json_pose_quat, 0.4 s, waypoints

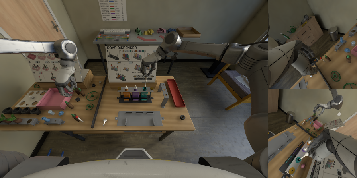R 599 -87 285, -3 4 -100, -11 99 4, 3, tips 17 39 134, 26 56 136, 7 59 135, -11 47 60. L 469 372 273, 0 -1 -100, 98 -21 0, 42, tips 14 -21 134, 25 -80 136, 7 -79 135, -11 -44 71. Base. Head 0 50. Camera 134 2 688, 64 0 -77, 0 -100 0
{"right": {"position": [0.599, -0.087, 0.285], "rotation": [0.012, 0.054, -0.998, -0.021], "gripper": 0.003, "thumb": [0.017, 0.039, 0.134], "index": [0.026, 0.056, 0.136], "middle": [0.007, 0.059, 0.135], "ring": [-0.011, 0.047, 0.060]}, "left": {"position": [0.469, 0.372, 0.273], "rotation": [0.003, 0.779, 0.627, -0.004], "gripper": 0.042, "thumb": [0.014, -0.021, 0.134], "index": [0.025, -0.080, 0.136], "middle": [0.007, -0.079, 0.135], "ring": [-0.011, -0.044, 0.071]}, "base": [0.000, 0.000, 0.000], "head": [0.001, 0.874]}

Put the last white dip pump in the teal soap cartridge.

{"right": {"position": [0.598, -0.088, 0.220], "rotation": [0.013, 0.051, -0.998, -0.027], "gripper": 0.000, "thumb": [0.015, 0.052, 0.129], "index": [0.024, 0.049, 0.133], "middle": [0.006, 0.053, 0.132], "ring": [-0.011, 0.046, 0.060]}, "left": {"thumb": [0.014, -0.022, 0.134]}, "head": [0.002, 0.873]}
